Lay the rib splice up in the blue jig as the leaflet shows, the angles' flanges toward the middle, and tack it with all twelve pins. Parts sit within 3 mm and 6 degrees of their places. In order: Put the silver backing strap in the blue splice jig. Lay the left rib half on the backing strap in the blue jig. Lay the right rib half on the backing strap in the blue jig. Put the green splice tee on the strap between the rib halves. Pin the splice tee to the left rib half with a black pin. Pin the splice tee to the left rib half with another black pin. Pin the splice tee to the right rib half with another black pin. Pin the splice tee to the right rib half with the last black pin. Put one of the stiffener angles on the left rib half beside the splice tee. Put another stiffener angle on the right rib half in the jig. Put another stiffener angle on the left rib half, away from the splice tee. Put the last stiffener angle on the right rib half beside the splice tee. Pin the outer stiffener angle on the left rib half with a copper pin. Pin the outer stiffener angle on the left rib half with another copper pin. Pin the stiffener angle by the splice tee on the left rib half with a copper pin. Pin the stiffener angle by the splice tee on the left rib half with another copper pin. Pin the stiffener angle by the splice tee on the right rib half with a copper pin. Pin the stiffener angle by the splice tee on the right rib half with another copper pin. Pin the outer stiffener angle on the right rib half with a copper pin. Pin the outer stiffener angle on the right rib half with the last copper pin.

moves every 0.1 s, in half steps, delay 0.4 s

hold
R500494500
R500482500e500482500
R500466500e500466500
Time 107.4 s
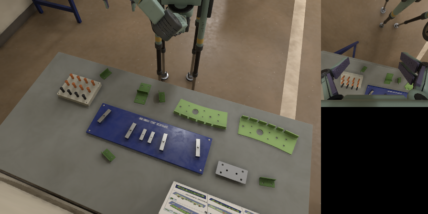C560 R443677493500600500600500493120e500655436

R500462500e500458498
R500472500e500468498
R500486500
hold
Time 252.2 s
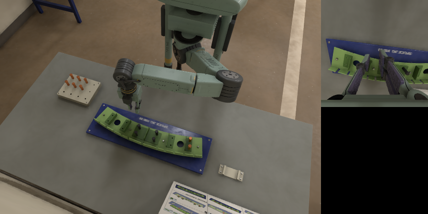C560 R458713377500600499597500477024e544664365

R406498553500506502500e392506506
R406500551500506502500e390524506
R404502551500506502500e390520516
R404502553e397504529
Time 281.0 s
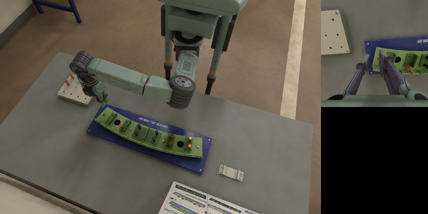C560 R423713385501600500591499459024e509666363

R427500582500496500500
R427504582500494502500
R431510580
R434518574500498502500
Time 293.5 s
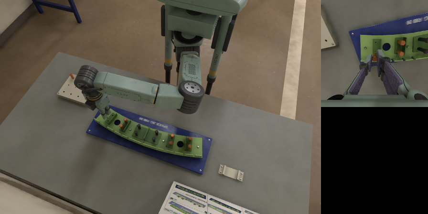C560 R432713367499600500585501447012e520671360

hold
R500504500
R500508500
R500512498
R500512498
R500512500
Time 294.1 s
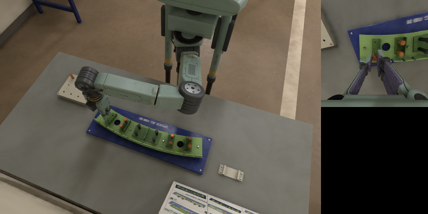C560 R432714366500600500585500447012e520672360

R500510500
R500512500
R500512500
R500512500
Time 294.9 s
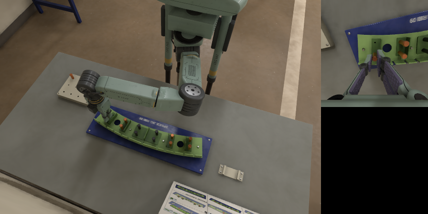C560 R432719366500600500585500447012e521674359

hold
hold
R500502500500500500510
R500500500500500500512
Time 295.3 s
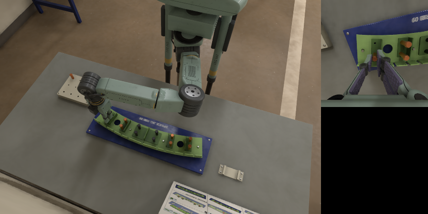C560 R432721366499600500585500447012e521675359

hold
hold
hold
hold
hold
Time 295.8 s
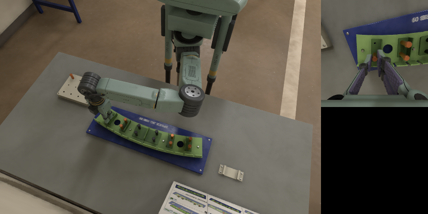C560 R432721366500600500585500447019e521675359

R500476502
R494454508
R469458535
R444476566500496498500
R429492582500494498500
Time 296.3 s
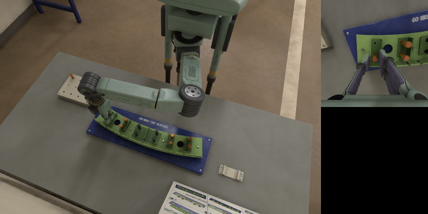C560 R432721366499600500585500447024e521675359

R427498586500492500500
R429500586500490502500
R427500588500490502500
R427500586500490500500
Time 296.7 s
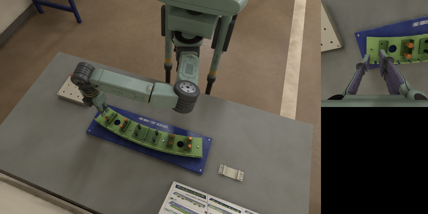C560 R423713375500600500586500449024e508669362

R429500584500490500500
R427500586500490502500
R427500586500492502500
R427500588500492502500
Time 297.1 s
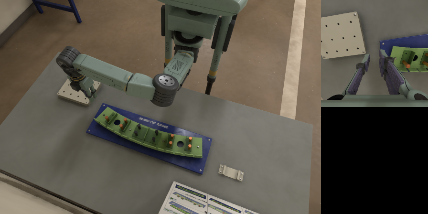C560 R409713391500600500589500454024e495668366

R427504586500490502500
R429510582500492502500
R435518578500494502500
R456536553
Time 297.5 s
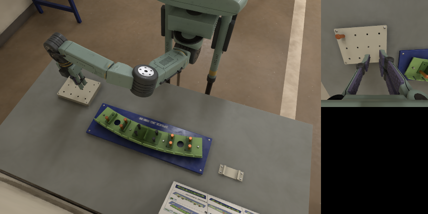C560 R391713412501600500592499461024e472667380

R481548523
R496544502
R500534498
R500518498
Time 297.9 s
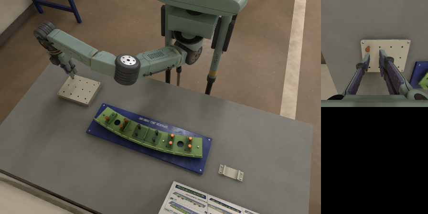C560 R377716429501600500594499466024e457669393

hold
hold
hold
R500500500500500500484
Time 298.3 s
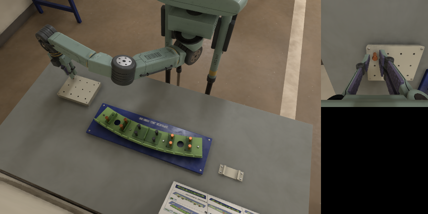C560 R376724430500600500594500466024e457673392

hold
hold
hold
hold
hold
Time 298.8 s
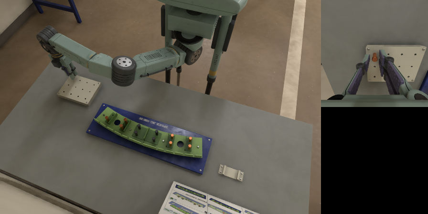C560 R376725430500600500594500466022e457673392

R500496500500500500495
R500476500500500500504
R504454498
R519438483
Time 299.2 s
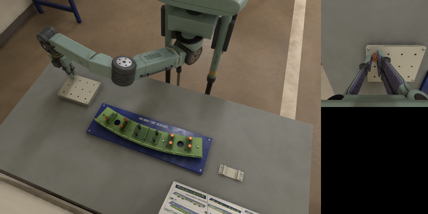C560 R376725430500600500594500466013e457673392

R537438463500502500500e535462477
R558460442500504498500
R572482430500508498500
R580496423500510498500
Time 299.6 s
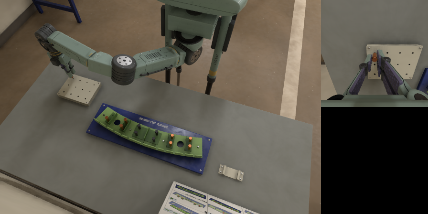C560 R376720430500600500594500466012e457671392

R578498423502510498500
R580500423500508498500
R581502421500508498500
R578500423500510498500
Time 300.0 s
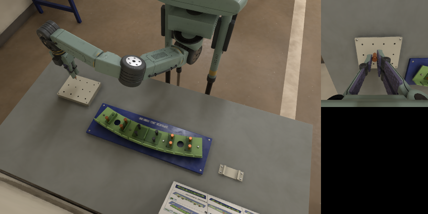C560 R389711417499600499593500462012e474664380

R579500421500510498500
R580500423500510498500
R580502423502510498500
R578502425502508498500
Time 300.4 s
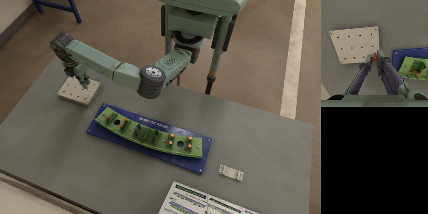C560 R407711401499600499590500456012e493665368

R576506425500508498500
R564510438
R545516457
R521514477500502498500
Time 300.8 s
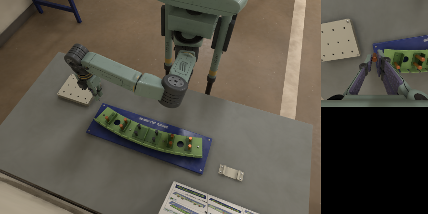C560 R424711385500600500587500450012e512668362

R508512492
R500506500
hold
R500500500
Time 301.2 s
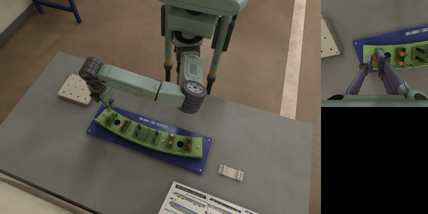C560 R436713374500600500585500448012e523672360

hold
hold
hold
R500504500500500502500
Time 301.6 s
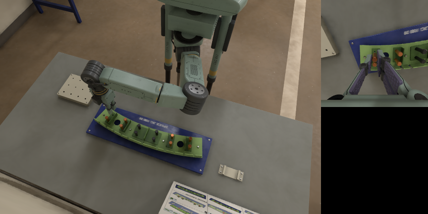C560 R437714373501600500585500447012e523672360

R500508500
R500510500498500504500
R500512500
R500512500500500502500
R500512500
R500512500
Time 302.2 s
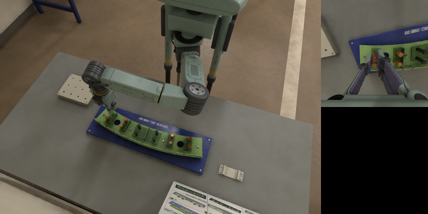C560 R437715373500600500585500447012e524673359

R500512500
R500512500
R500510500
R500510500
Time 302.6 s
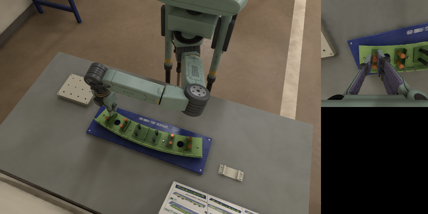C560 R437718373498600500585501447012e525675359

R500512500
R500512500
hold
hold
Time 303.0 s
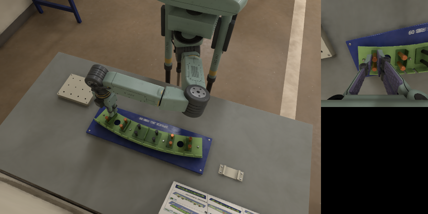C560 R437720373498600500585501447012e525675359

R500502500500500500510
R500500500500500500511
hold
hold
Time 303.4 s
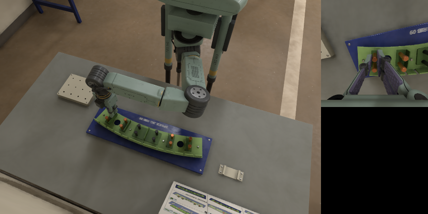C560 R437721373498600499585501447012e525676358

hold
hold
hold
R500478500
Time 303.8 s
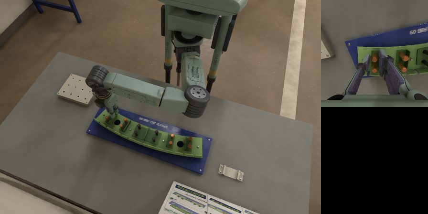C560 R437721373498600499585501447024e526676358

R500452500500500500540e498472508
R504424498500500500540e498456514
R512408494500498500540
R530406487500492500540
R549414478500486498540
R567424470500482498540
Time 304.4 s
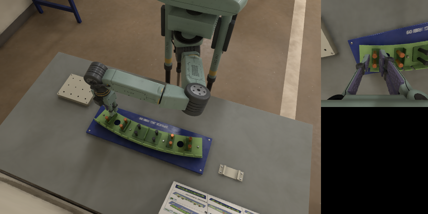C560 R437715373498600499585502447027e525673359

R575432466502482498540
R577442463502482496540
R577448463500482496540
R561462470500488498537
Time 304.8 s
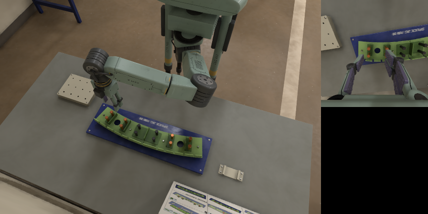C560 R447693369498600499589501455065e533663364

R543474479500494498500
R520488489
R506496498
hold
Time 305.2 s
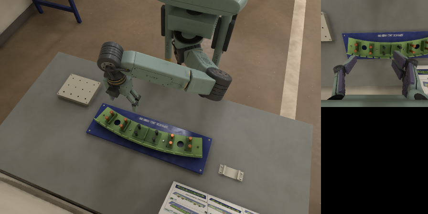C560 R462682362499600500594501466101e544660367

hold
hold
hold
hold
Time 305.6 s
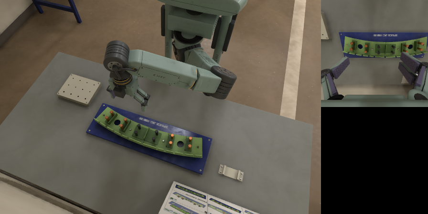C560 R465681361500600500594500466120e546659368

hold
hold
hold
hold
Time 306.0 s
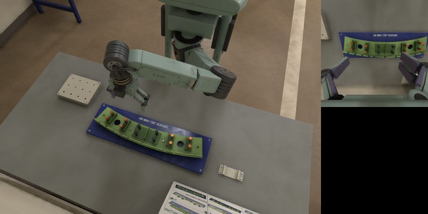C560 R465681361500600500594500466120e545659368

hold
hold
hold
hold
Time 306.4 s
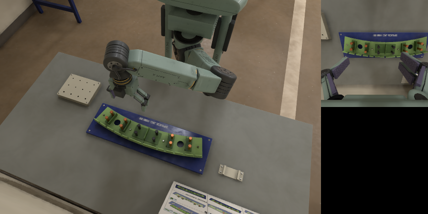C560 R465681361500600500594500466120e545659368

done
